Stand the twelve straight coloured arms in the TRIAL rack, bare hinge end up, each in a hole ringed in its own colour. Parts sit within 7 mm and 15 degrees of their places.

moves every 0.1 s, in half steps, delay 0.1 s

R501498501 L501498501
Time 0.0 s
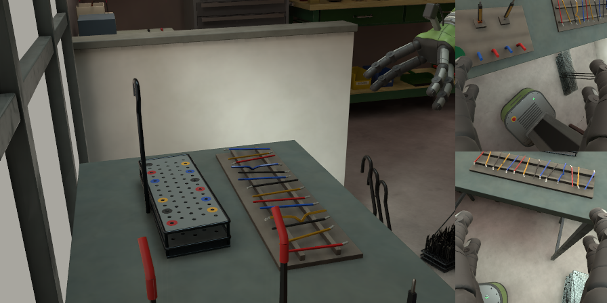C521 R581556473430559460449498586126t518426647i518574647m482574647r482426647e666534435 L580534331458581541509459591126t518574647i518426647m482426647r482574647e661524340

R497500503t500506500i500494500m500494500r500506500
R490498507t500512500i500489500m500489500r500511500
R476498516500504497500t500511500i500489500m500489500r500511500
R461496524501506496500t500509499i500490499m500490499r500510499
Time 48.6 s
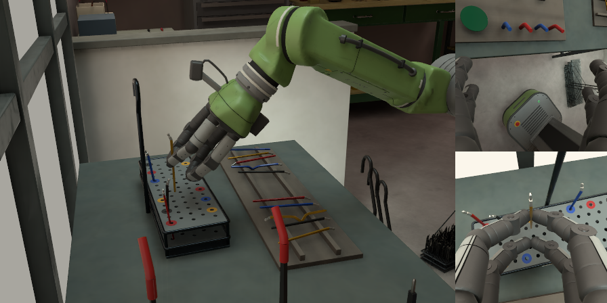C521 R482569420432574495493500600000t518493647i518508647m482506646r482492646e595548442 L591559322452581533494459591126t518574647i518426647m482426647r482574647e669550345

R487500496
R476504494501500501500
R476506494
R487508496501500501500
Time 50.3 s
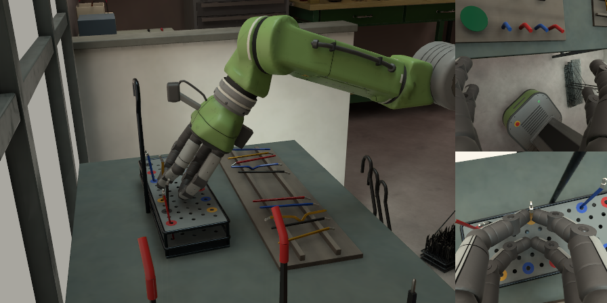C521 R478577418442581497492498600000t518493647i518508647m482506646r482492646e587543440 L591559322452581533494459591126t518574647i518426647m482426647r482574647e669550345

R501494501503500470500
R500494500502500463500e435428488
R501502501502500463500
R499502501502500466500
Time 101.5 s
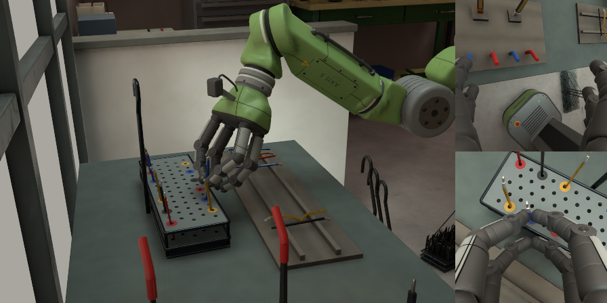C521 R494577422460582458428500569000t518493647i518508647m482506646r482494646e586561462 L573559337452581533494459591126t518574647i518426647m482426647r482574647e651551359

R500496500511500488500e471488487
R499496499522500480500
R499496499527500474500
R500500497527500474500
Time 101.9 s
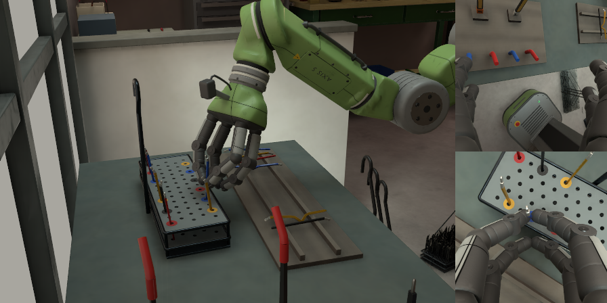C521 R494577422468588466428500569000t518493647i518508647m482506646r482494646e581559459 L573559337452581533494459591126t518574647i518426647m482426647r482574647e651552359

R503502497525500477500
R501504496522500480500
R496502493521500481500
R491500489518500484500t500503499i500496499m500497499r500503499
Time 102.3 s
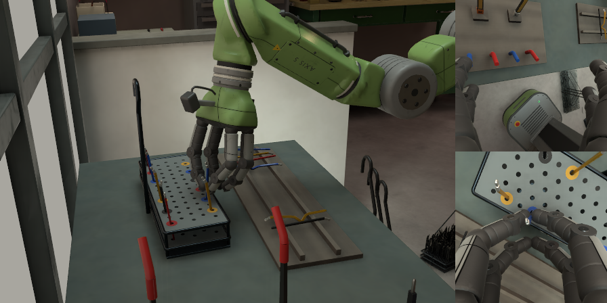C521 R494578421482596480428501569000t518493647i518508647m482506646r482494646e573550454 L573559337452581533494459591126t518574647i518426647m482426647r482574647e651552359

R494500492512500490500t500501500i500499500m500499500r500501500
R501500499t500499500i500501500m500501500r500499500
Rt500499500m500501500r500499500
Rt500498500i500502500m500502500r500498500
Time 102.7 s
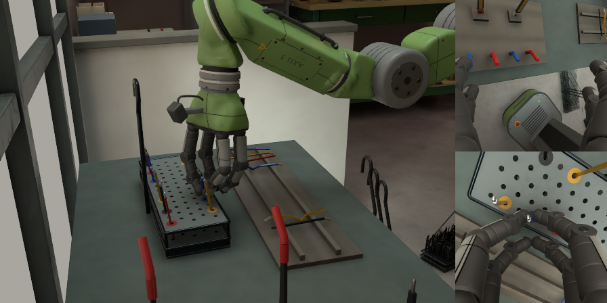C521 R492579420490599489428500569001t518492647i518509647m482507647r482493647e567544450 L573559337452581533494459591126t518574647i518426647m482426647r482574647e651552359

Rt500497500i500503500m500503500r500497500
Rt500494500i500506500m500506500r500494500
Ri500504500
hold
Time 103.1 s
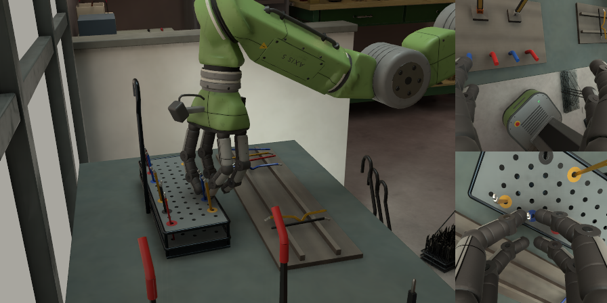C521 R493579420490599489428500569008t518488647i518512647m482510647r482490647e568544450 L573559337452581533494459591126t518574647i518426647m482426647r482574647e651552359

R503498500m500502500
R506496503499496501500
R510490507500492503500
R519484512502482507500
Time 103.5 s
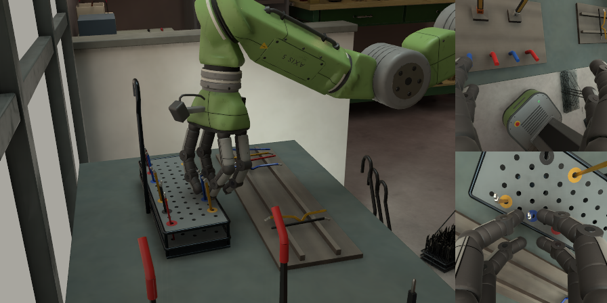C521 R493578420489599489427500568013t518485647i518514647m482514647r482486647e568544450 L573559337452581533494459591126t518574647i518426647m482426647r482574647e651552359

R530478515503472511500
R540478513506454517500t500504499i500495499m500496499r500504499
R541478509509430525500t500505498i500494498m500495498r500505498
R541482503515414531500t500503499i500496499m500497499r500503499
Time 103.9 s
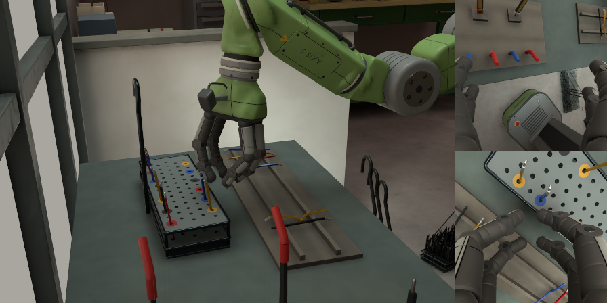C521 R498575423483598488412490547009t518487647i518512647m482513646r482488646e573548452 L573559337452581533494459591126t518574647i518426647m482426647r482574647e651552359

R541486497518408533500t500499500i500501500m500501500r500499500
R542488490522408535500t500499501m500502501r500498501
R542490485527410536500
R540492480532412536500
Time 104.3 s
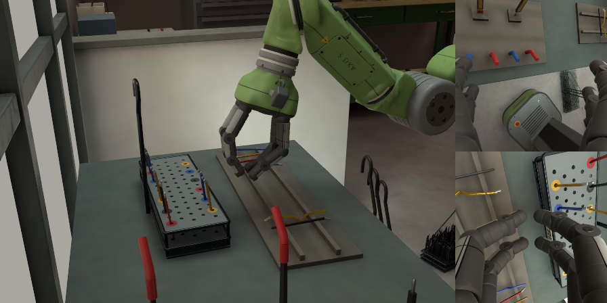C521 R506572422467593485408465484007t518488647i518511646m482512646r482488646e584558454 L573559337452581533494459591126t518574647i518426647m482426647r482574647e651552359

R542494476535412536500
R544496473538414536500
R544500470541418538500
R544506470544418538500
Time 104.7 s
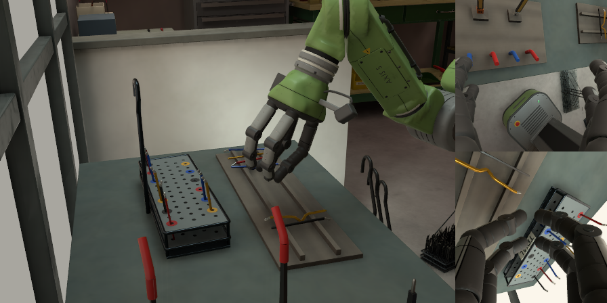C521 R514571417453587483447457427007t518488647i518512646m482512646r482488646e594566454 L573559337452581533494459591126t518574647i518426647m482426647r482574647e651552358

R546510469548420540500
R543518469549424538500
R537528472548430537500
R526528481541444530500
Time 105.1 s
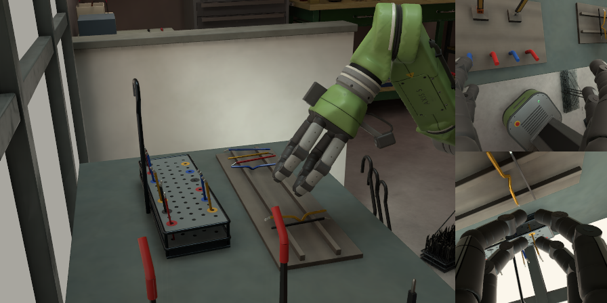C521 R521573411442579481498476403007t518488647i518512646m482512646r482488646e607573456 L573559337452581533494459591126t518574647i518426647m482426647r482574647e651552358

R515522490529464522500
R506512497516480512500
R503506500507492504500
hold
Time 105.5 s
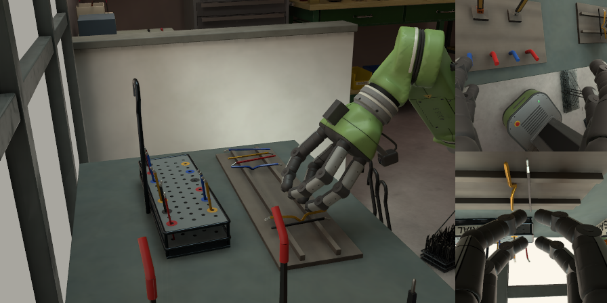C521 R525577408435573480529500404007t518488647i518512646m482512646r482488646e615576461 L573559337452581533494459591126t518574647i518426647m482426647r482574647e650552358

hold
hold
R501512499
R503526497
R503530497
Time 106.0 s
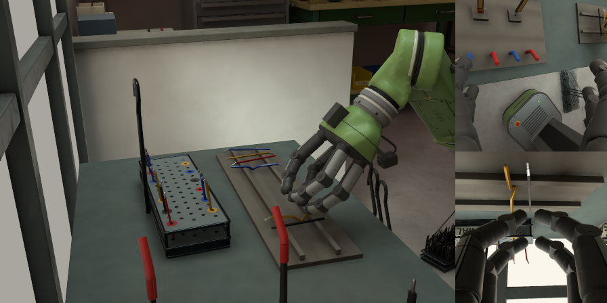C521 R525579408435573480529500404007t518488647i518512646m482512646r482488646e615576461 L573559337452581533494459591126t518574647i518426647m482426647r482574647e651552358

R503524500
R501516501
R503508500500504500500
R504502493500514500500
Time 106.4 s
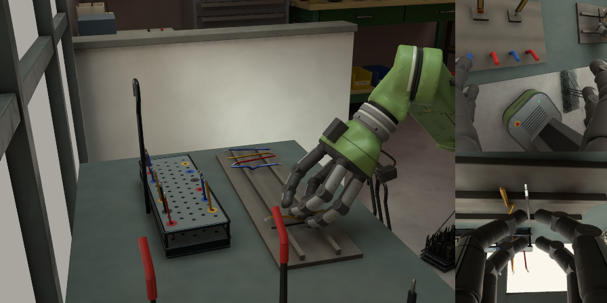C521 R525584408435573481529500404007t518488647i518512646m482512646r482488646e617576462 L573559337452581533494459591126t518574647i518426647m482426647r482574647e651552358

R507500484500524500500
R505500489499526501500
R503504497499524501500
R502506504500514500500
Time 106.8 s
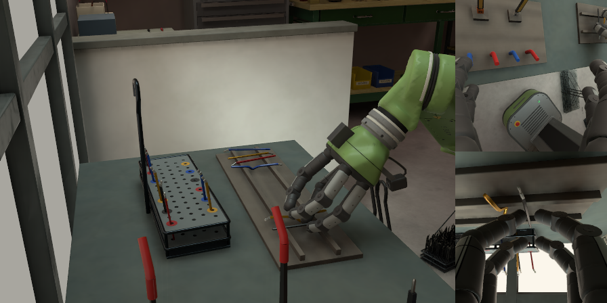C521 R525584406432573491514500401007t518488647i518512646m482512646r482488646e616576460 L573559337452581533494459591126t518574647i518426647m482426647r482574647e651552358

R500504503
hold
hold
Rt500503500i500498500m500498500r500502500
Rt500505500i500495500m500496500r500505500
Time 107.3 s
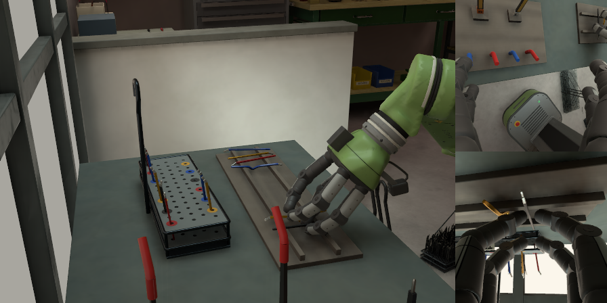C521 R525585406432573493509500400007t518488647i518512646m482512646r482488646e615576459 L573559337452581533494459591126t518574647i518426647m482426647r482574647e651552358

Rt500505500m500495500
Rt500505500i500495500m500495500r500505500
Rt500501500i500500499m500495500r500505500
Rt500503498i500496498m500497499r500503499
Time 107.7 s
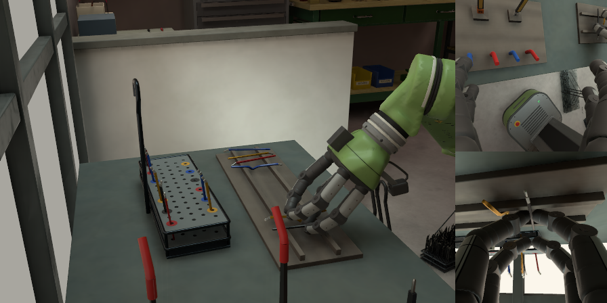C521 R525585406432573493510500400000t518493647i518509647m482508647r482493647e615576459 L573559337452581533494459591126t518574647i518426647m482426647r482574647e651552358

Rt500504498i500495498m500497498r500503498
Rt500505498i500493498m500496498r500504498
hold
Ri500494498
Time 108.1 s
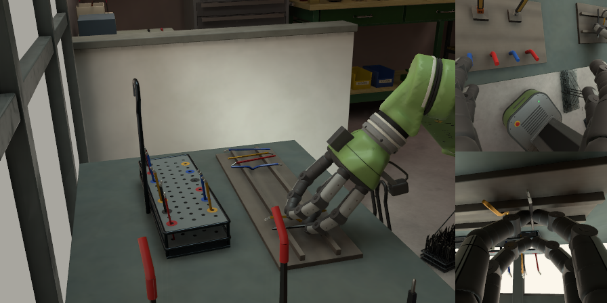C521 R525585406432573493510500400000t518493647i518509647m482507646r482494646e615576459 L573559337452581533494459591126t518574647i518426647m482426647r482574647e651552358

hold
R501496501
R502488504494506500500
R499476507489510500500
R488458516480520498500
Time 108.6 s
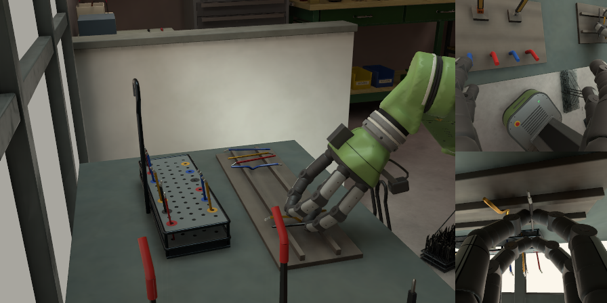C521 R525584407432573493507498400000t518493647i518509647m482507646r482494646e615576459 L573559337452581533494459591126t518574647i518426647m482426647r482574647e651552358

R475446526470530497500
R466446539452548496500
R460454548433566495500
R456462552422574493500
